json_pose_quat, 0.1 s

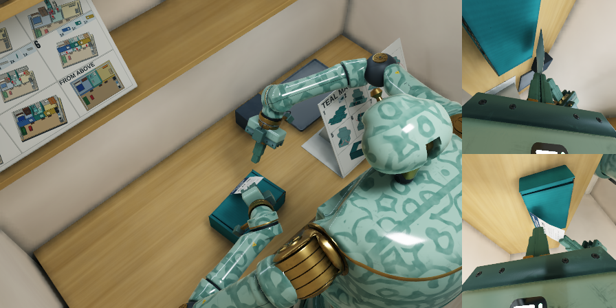R 447 35 193, -12 48 -87, -97 -22 2, 0. L 373 102 183, 74 -42 -53, 63 14 76, 0. Base. Camera -163 523 1365, 47 -31 -83, -60 -80 -5
{"right": {"position": [0.447, 0.035, 0.193], "rotation": [0.155, -0.755, 0.603, 0.206], "gripper": 0.000}, "left": {"position": [0.373, 0.102, 0.183], "rotation": [0.461, 0.640, 0.598, 0.145], "gripper": 0.000}, "base": [0.000, 0.000, 0.000]}

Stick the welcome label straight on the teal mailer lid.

{"right": {"position": [0.464, 0.052, 0.196], "rotation": [0.158, -0.755, 0.602, 0.206]}, "left": {"position": [0.372, 0.102, 0.182], "rotation": [0.461, 0.640, 0.597, 0.145]}}
